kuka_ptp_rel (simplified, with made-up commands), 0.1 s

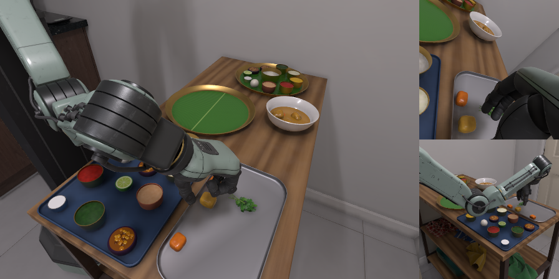R joints 7 40 79 38 -106 -63, 703 44 82, 0 0 -100, 33 94 0, 44, tips 20 24 149, 31 87 150, 8 87 150, -13 48 80. Torso joints 612. Base. Camera 874 -172 456, -46 60 -65, 77 63 4

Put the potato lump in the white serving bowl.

PTP_REL {A1 -0.01, A2 0.03, A3 -0.08, A4 -0.02, A5 0.04, A6 -0.02}
